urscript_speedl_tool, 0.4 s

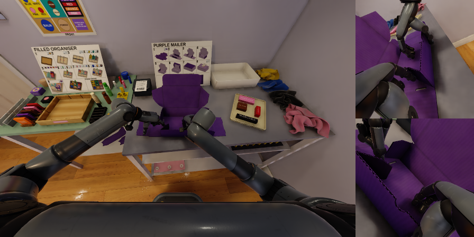R 57 569 353, -1 99 -10, -25 10 96, 61, tips 17 7 124, 27 88 125, 6 82 124, -16 80 121. L -127 561 355, 5 100 -8, -91 1 -41, 71, tips 17 13 122, 29 -104 123, 6 -44 75, -13 -41 66. Base. Head 0 53. Camera 591, 0 79 61, 100 0 0

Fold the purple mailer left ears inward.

speedl(in_tool([0.000, 0.000, 0.000, 0.00, 0.00, 0.00]), a=5) # right
rq_move(97) # right
set_thumb([0.000, 0.000, 0.000]) # right
set_index([0.000, 0.000, 0.000]) # right
set_middle([0.000, 0.000, 0.000]) # right
set_ring([0.000, 0.000, 0.000]) # right
speedl(in_tool([0.068, -0.023, 0.014, -0.03, 0.12, -0.01]), a=5) # left
rq_move(73) # left
set_thumb([0.000, 0.000, 0.000]) # left
set_index([-0.002, 0.017, 0.006]) # left
set_middle([0.000, 0.000, 0.000]) # left
set_ring([0.000, 0.000, 0.000]) # left
set_base([0.000, 0.000, 0.000])
set_head([0.00, 0.00])
